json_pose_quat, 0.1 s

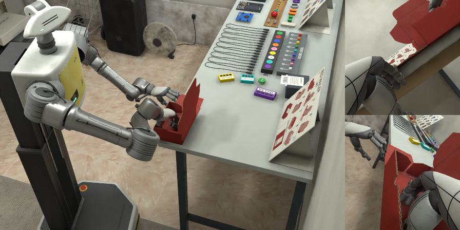R 462 156 838, 0 0 -100, 64 77 0, 50, tips 13 17 134, 25 84 135, 7 84 135, -11 85 131. L 463 413 758, 71 -27 -65, -61 23 -76, 55, tips 13 -15 134, 25 -86 135, 6 -87 135, -11 -88 131. Base. Camera 741 -1289 2240, -13 73 -67, 99 13 -4
{"right": {"position": [0.462, 0.156, 0.838], "rotation": [0.001, 0.338, 0.941, 0.001], "gripper": 0.050, "thumb": [0.013, 0.017, 0.134], "index": [0.025, 0.084, 0.135], "middle": [0.007, 0.084, 0.135], "ring": [-0.011, 0.085, 0.131]}, "left": {"position": [0.463, 0.413, 0.758], "rotation": [0.240, -0.515, 0.748, -0.344], "gripper": 0.055, "thumb": [0.013, -0.015, 0.134], "index": [0.025, -0.086, 0.135], "middle": [0.006, -0.087, 0.135], "ring": [-0.011, -0.088, 0.131]}, "base": [0.000, 0.000, 0.000]}

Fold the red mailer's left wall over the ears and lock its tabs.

{"right": {"position": [0.462, 0.154, 0.832], "rotation": [0.001, 0.338, 0.941, 0.002], "thumb": [0.013, 0.018, 0.134], "index": [0.026, 0.083, 0.136], "middle": [0.007, 0.085, 0.136], "ring": [-0.011, 0.084, 0.131]}, "left": {"position": [0.464, 0.413, 0.761], "index": [0.026, -0.086, 0.135], "middle": [0.006, -0.087, 0.134], "ring": [-0.011, -0.087, 0.131]}}
